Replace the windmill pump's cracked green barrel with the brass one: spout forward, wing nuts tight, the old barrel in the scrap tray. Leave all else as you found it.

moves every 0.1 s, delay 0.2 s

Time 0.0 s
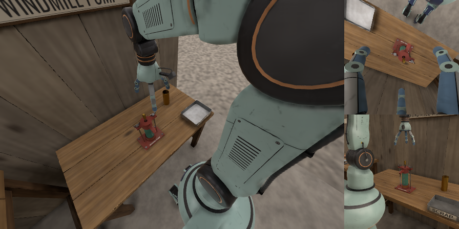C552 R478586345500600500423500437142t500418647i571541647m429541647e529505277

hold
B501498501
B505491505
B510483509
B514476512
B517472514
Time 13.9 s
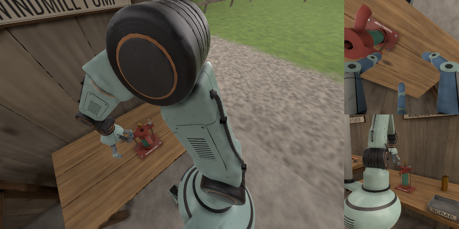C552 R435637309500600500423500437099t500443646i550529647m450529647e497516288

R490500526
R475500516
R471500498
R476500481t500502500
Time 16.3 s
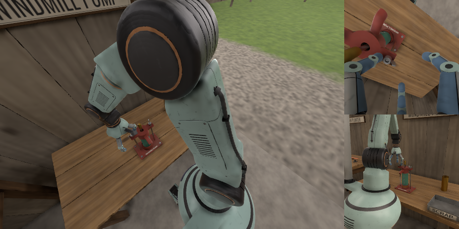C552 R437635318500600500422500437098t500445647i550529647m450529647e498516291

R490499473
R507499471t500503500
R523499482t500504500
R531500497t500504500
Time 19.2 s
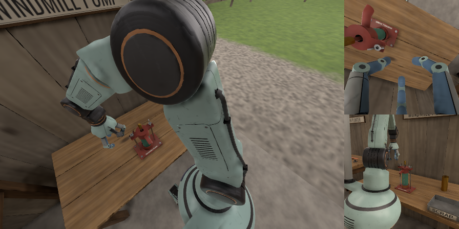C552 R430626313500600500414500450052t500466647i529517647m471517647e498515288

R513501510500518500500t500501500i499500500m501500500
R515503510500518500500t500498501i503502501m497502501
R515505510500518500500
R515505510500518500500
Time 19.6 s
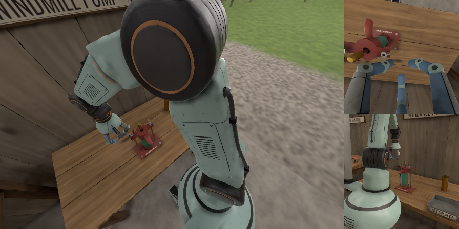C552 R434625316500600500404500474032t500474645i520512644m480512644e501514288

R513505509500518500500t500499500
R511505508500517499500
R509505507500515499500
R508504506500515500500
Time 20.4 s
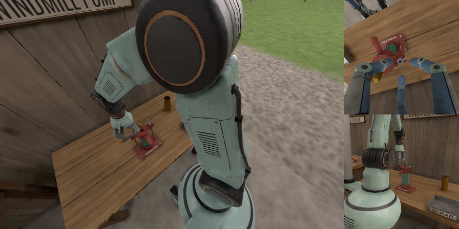C552 R444629323500600500403500524045t500469647i526515647m473516647e504513290

hold
hold
R500509500500506500500t500512500i490494500m510494500
R500518500500510500500
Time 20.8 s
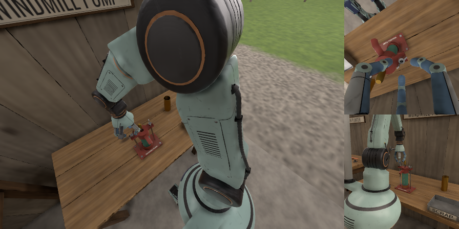C552 R445629323500600500405500530045t500469647i526515647m473516647e505513290

R500520500500508500500t500513500i489494500m511494500
R500517500t500509500i492495500m508495500
R500511499t500504498i495497497m505497497
Rt500505500i496497500m504497500
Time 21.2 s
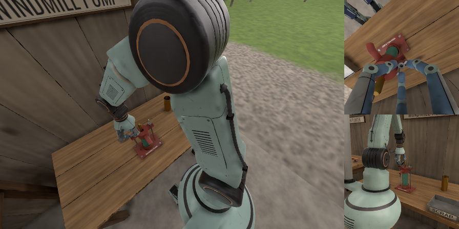C552 R445636323500600500408500540022t500482647i516510647m483510647e502515292

R500500500t500504498i496497498m504497498
Rt500508497i492494496m508495497
Rt500512494i487491492m512492493
hold
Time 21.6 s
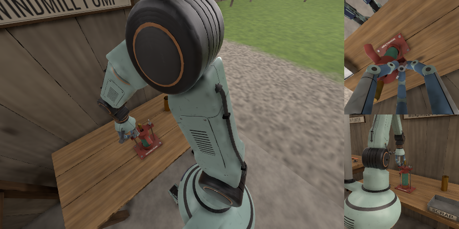C552 R445638323500600500408500540015t500485647i513509647m487508647e500516293

hold
R500499500501492500500i488490493
R500499500501484500500
R500498500500481500500t500508496i492492495m506496496
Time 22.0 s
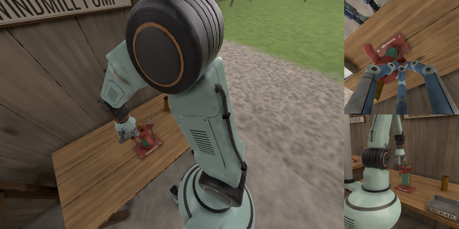C552 R445638323500600500408500538012t500485646i512508646m489507646e500516293

R500495500500482500500
R500488500500489500500m506496497
R499483498t500509496i493492495
R494487492500499499500
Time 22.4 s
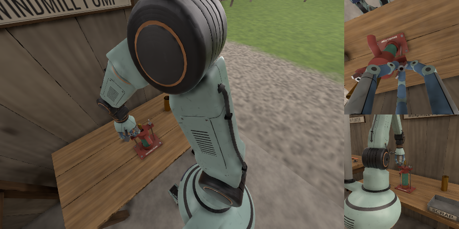C552 R445636323500600500401499513013t500485647i512508646m488507645e501515292

R489496485
R486511475t500510496i492491495m507494496
R487527468
R491539467t500510495i491491495
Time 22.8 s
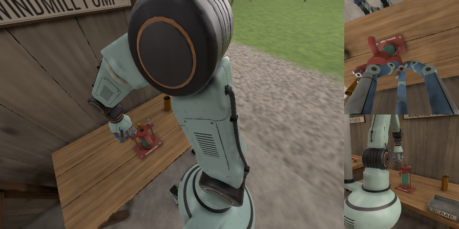C552 R442632319500600501401500511013t500485647i513508646m488507646e502514290

R496545470t500511494i490490493m508493495
R500548475499499501500t500513494i489489493m509493495
R503550477
R505552479t500512494
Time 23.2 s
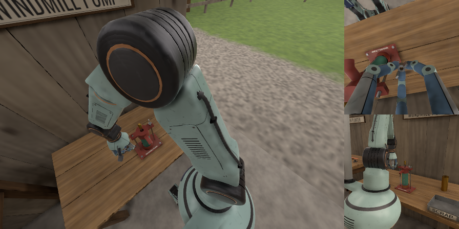C552 R438649305501600501401501511013t500485646i513508646m488507646e492519289

R507551482
R507552484
R508552487
R506548490
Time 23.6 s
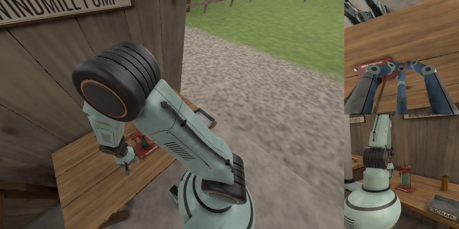C552 R441672297500600500401500511012t500485647i513507646m489507646e478529290

R505542493
R503529496
R501517499
R500507500
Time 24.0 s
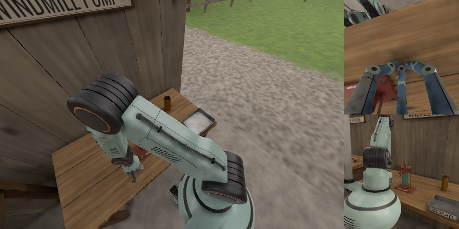C552 R443692293500600500401500511012t500485647i513507646m489507646e465544292

hold
Rt500511495i487492492m511493493
hold
R500502501500499500500t500508496i490494494m509495495
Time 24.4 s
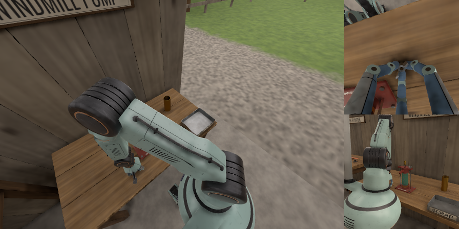C552 R443694293500600500401500511012t500485646i513508646m489507646e463547292

R499501501t500503499i497497499m503498499
Rt500499500i501500500m499501500
R499500501t500496500i503501500m497501500
R500498501t500494500i505502500m496502500
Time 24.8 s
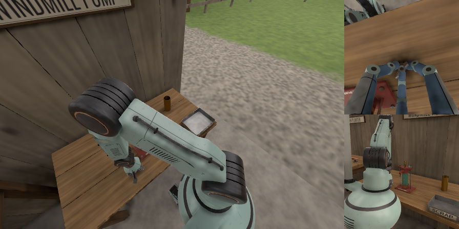C552 R443694293500600500400500510013t500485646i513509646m488507646e463547293

R500488501t500483500i515507500m485508500
R500475500
R501460501500497500500t500491500i509505500m490505500
R503451502500494500500
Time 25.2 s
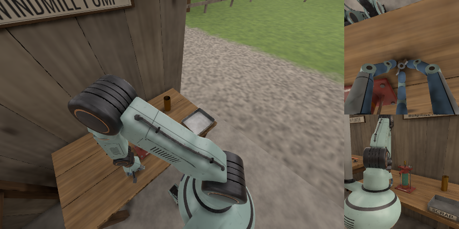C552 R443691293500600500400500510033t500474646i521513646m480512646e464545292

R507448504500493500500
R511447506500492500500
R515447509500492499500
R519449512500491499500
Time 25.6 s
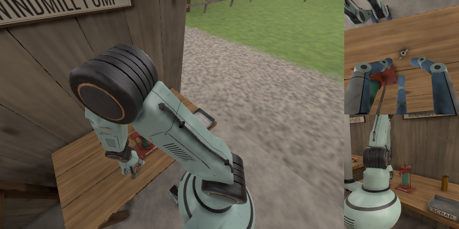C552 R445670294499600500400499501046t500469646i527516646m474515646e477530289

R522452516500491499500
R525454519500490499500
R528457523500490499500
R529462527500490499500
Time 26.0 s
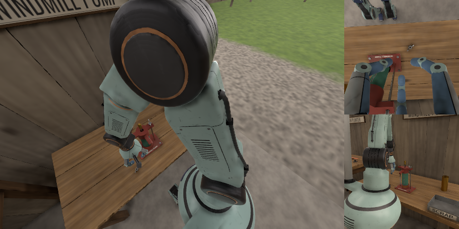C552 R454648300499600500401499488046t500469646i527516646m474515646e498515287

R529467533501490499500
R528472538501491499500
R524478545501491499500
R517485550501491499500
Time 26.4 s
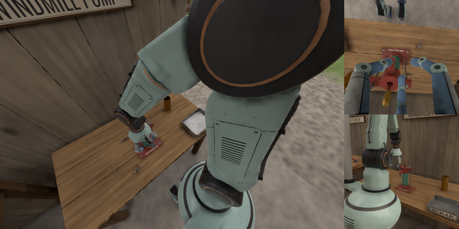C552 R466632312499600500404499473046t500469646i527516646m474515646e518508283

R505496552500491499500
R494504550500492499500
R488508539501492499500
R487508526501493500500
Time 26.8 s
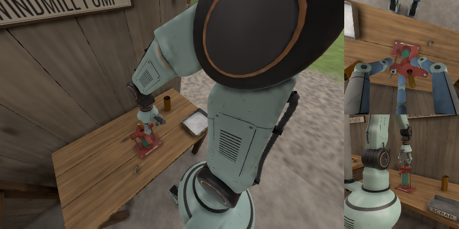C552 R471627332499600499408499460046t500469646i527516646m474515646e520508285

R492505512501496500500
R497502504
hold
hold
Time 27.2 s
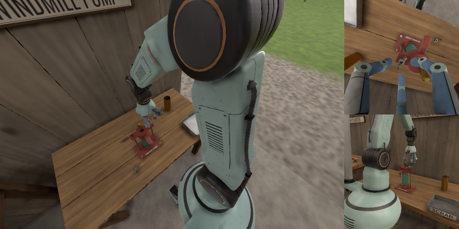C552 R467629341500600500412500453046t500469646i527516646m474515646e514511293

R499509500501505500500t500511500i491494500m509495500
R499517500501509500500
R500520500500507500500t500511500i490494500m510495500
R500517500t500512500i490494500m510494500
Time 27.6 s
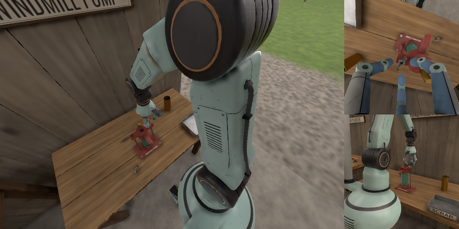C552 R467632341500600500410500457037t500474646i523514646m477513646e513512294

R500511500t500502499i498499499m502499499
Rt500505498i493496497m507496497
Rt500508495i490494494m510494494
Rt500510496i488493494m512493494
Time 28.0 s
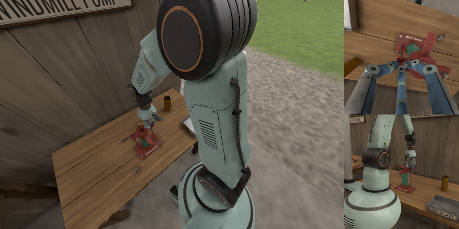C552 R467638341500600500408500461018t500483646i515509646m485509646e510514297

hold
Rt500509496m509494495
hold
hold
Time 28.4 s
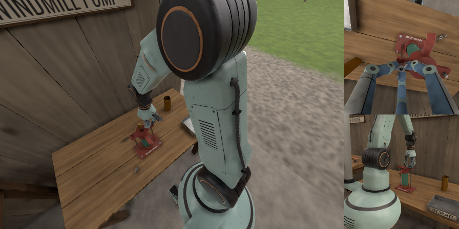C552 R467638341500600500408500461013t500485646i512508645m488507644e510514297

R500499500500492500500
R500499500500484500500
R500498500500481500500
R500495500500482500500
R500488500500489500500
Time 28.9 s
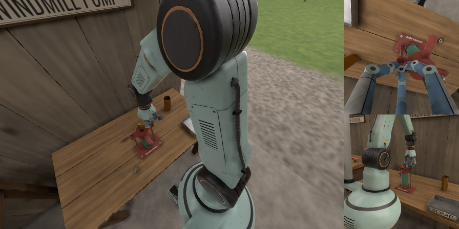C552 R467638341500600500413500450013t500485645i512508645m488507644e510514297

R502483501i491493495m508494496
R508487505500501500500
R516495510500503500500
R526511512500505500500
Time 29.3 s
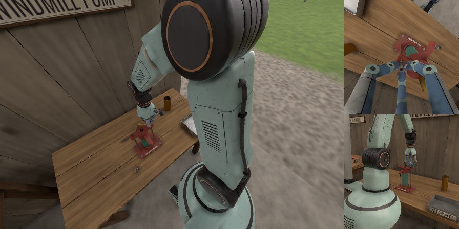C552 R467633341500600500423500436013t500485645i512508645m488507645e512512295

R533527511500506500500
R533539506500505499500
R530545502500505499500
R526549498501506500500
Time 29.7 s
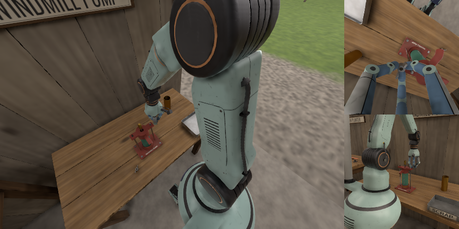C552 R477637346499600500419500441013t500485646i512507645m488507645e514512297

R523551495501506500500
R520551493500506500500
R518551492500506500500i492493495m508493495
R516553492501505500500
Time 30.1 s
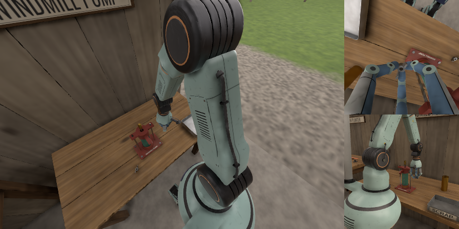C552 R489658345500600500414500448013t500485646i512507645m488507645e510519309

R512550492501505500500
R508535494
R504520497500502500500
R502513499
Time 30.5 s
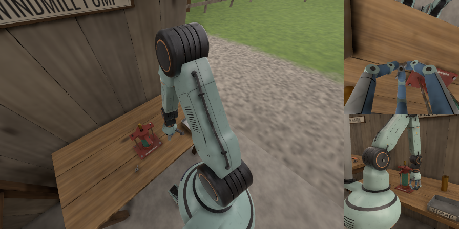C552 R496680342500600500411500455013t500485646i512507645m488507645e503533325

R501512499500501500500
R502511499500502500500
R502511499t500510495i493492495
R501509500500501501500
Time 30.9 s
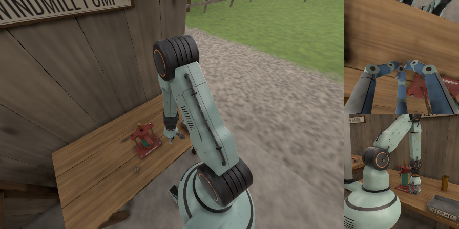C552 R497688341501600500410501457013t500485646i512507645m488507645e501539330

R500505500
Re501501502
R502500497500500501500e499500505
Re496495509
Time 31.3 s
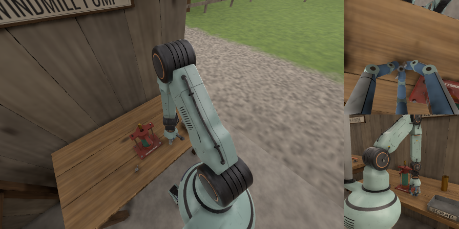C552 R497690341501600500409501459013t500485646i512507645m488507645e501541330

hold
hold
hold
hold
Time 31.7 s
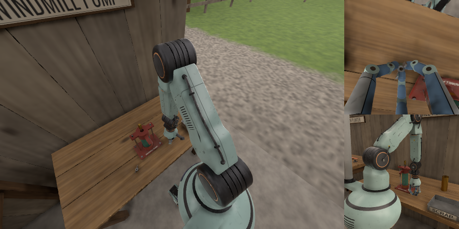C552 R498691341500600499409500459013t500485646i512507645m488507645e501542331

R499500502
R499501503
R500500503
R500500504
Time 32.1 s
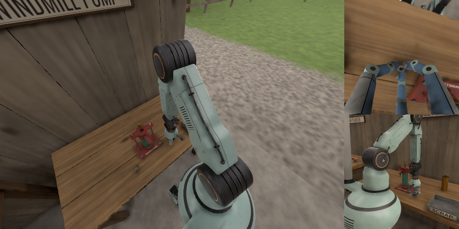C552 R497691341500600500409500459013t500485646i512507645m488507645e500542332

R498500506
R498500509
R498500515e503502504
R495499523i493492496m507492495
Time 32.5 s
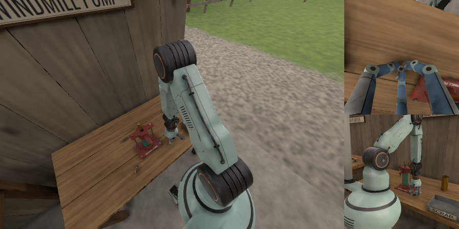C552 R497691343500600501409500459013t500485646i512507645m488507645e500543333

R498499524500500500500
R497489533t500508497i490494495m509494495
R498499526
R498506511
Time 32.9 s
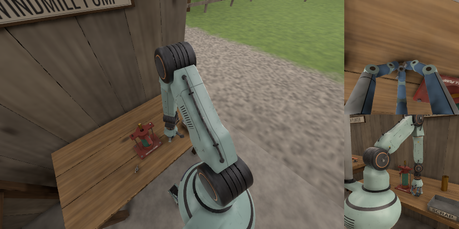C552 R496692348499600500409499459013t500484645i513507645m488507645e501544335

R500506501t500510495m509495495
R501504499
R500503500
hold
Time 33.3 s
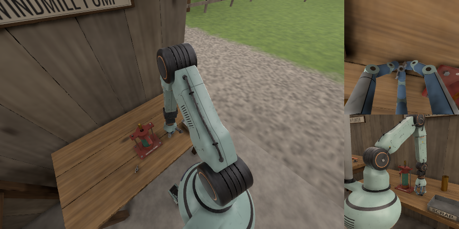C552 R496693354500600500409500459013t500484646i512507645m488507645e502546336

hold
hold
hold
hold
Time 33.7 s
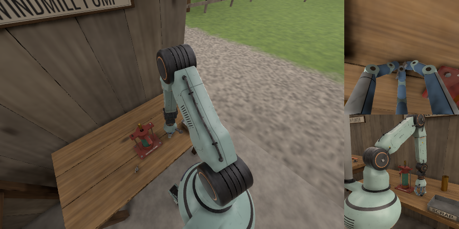C552 R496694354500600500409500459013t500485645i512507645m489507645e502547337

Rt500505498i495496498m504497498
R500499500500499500500t500499500i499500500m501500500
Rt500498500i502501500m498501500
R500497500500500500500t500496500i503502500m496502500
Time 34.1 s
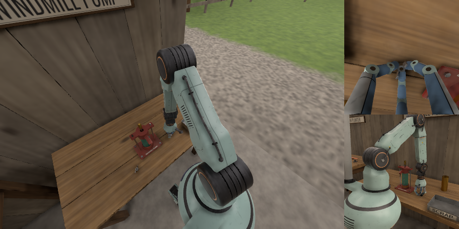C552 R496694354500600500409500459013t500484646i512508646m488508645e502547337

R500488500500501500500t500490500i510506500m490506500
R500475500t500476500i522512500m478512501
R500461498500502500500t500468501i529516501m471516502
R499451497500503500500t500474500i525514500m475514501
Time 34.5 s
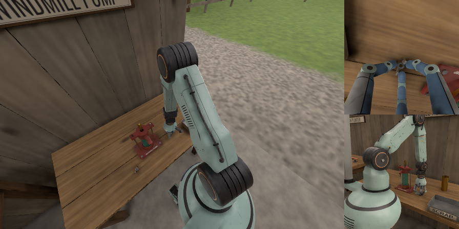C552 R496690354500600500409500459028t500477646i518511646m482511645e502545335

R497447494500504500500t500485500i516509500
R495448491500504500500i507504500
R491448489500504500500
R488448486499504500500
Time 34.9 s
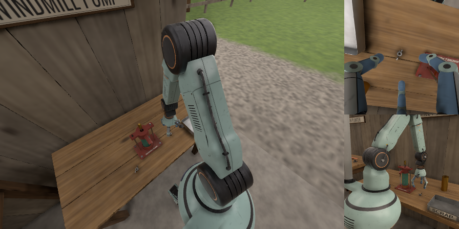C552 R495669353499600501407500463088t500447646i545526646m455526647e508529323

R485449484499505500500m499500500
R481452481499505500500
R476456479499505500500
R471462478499505500500
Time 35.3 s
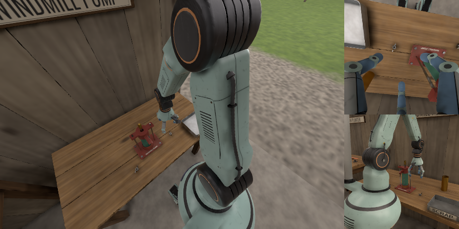C552 R489647346499600501405500470091t500446646i546527647m454527646e514515304

R463471478499504500500
R456481478499504500500
R452495482499504500500
R453507486499504500500
